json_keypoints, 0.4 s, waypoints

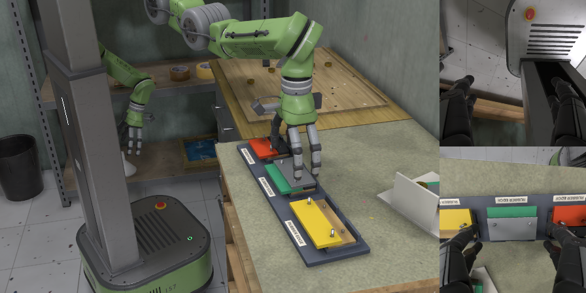R 109 -752 945, 0 0 -100, 31 95 0, 113, tips 18 -64 147, 18 64 147, -18 64 147, -18 -65 146. L 59 189 552, -42 0 -91, 0 -100 0, 126, tips 18 74 147, 18 -74 147, -18 -74 147, -18 74 147. Base. Camera -452 -1395 1465, 44 74 -50, 84 -53 -5
{"right": {"points": [108.9, -752.5, 1064.7, 88.2, -815.3, 944.6, 129.1, -689.2, 944.8], "thumb": [18.2, -64.4, 147.1], "index": [18.4, 64.1, 146.7], "middle": [-18.4, 64.3, 146.8], "ring": [-18.4, -64.7, 146.3]}, "left": {"points": [109.0, 188.4, 661.0, 58.5, 115.5, 552.0, 58.5, 261.6, 552.3], "thumb": [18.4, 74.0, 146.6], "index": [18.4, -74.1, 146.5], "middle": [-18.4, -74.1, 146.5], "ring": [-18.4, 74.1, 146.5]}, "base": [0.0, 0.0, 0.000]}

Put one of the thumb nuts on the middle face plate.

{"right": {"points": [120.0, -742.7, 1065.3, 104.3, -795.9, 945.2, 135.3, -688.6, 945.5], "thumb": [18.2, -53.0, 146.6], "index": [18.4, 52.3, 146.7], "middle": [-18.4, 53.0, 146.8], "ring": [-18.4, -51.8, 146.8]}, "left": {"points": [109.0, 188.2, 661.0, 58.4, 115.3, 552.2, 58.4, 261.4, 552.3]}, "base": [0.1, 0.0, 0.000]}
